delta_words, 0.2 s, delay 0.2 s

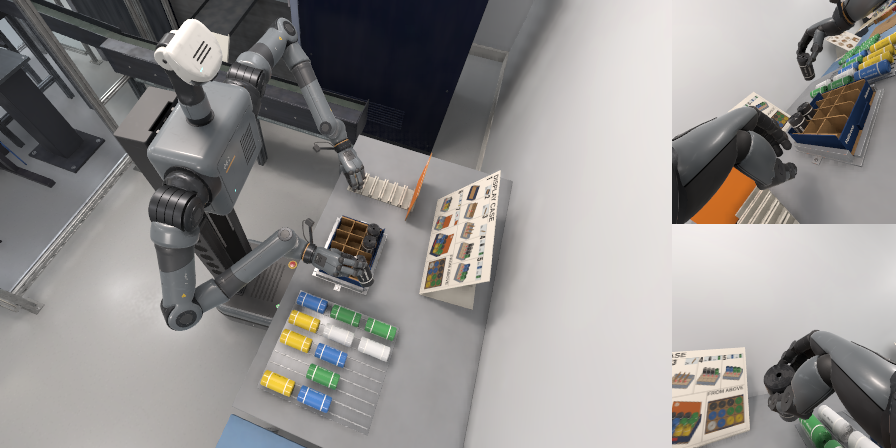R 86 1061 441, 88 47 6, 37 -60 -71, 40, tips 17 18 124, 26 75 124, 6 75 124, -14 43 56. L 87 1147 792, 22 91 -36, -46 42 78, 20, tips 17 -29 123, 25 -65 124, 6 -65 124, -13 -40 66. Base. Camera 1275, 2 88 48, 100 -2 0

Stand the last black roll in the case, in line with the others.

R right 10 down 11 away 45 tipaway 15 cw 4 tipleft 9 close 15t505534489i499483496m500484495r500500500 L right 0t500500500i500500500m500500500r500500500
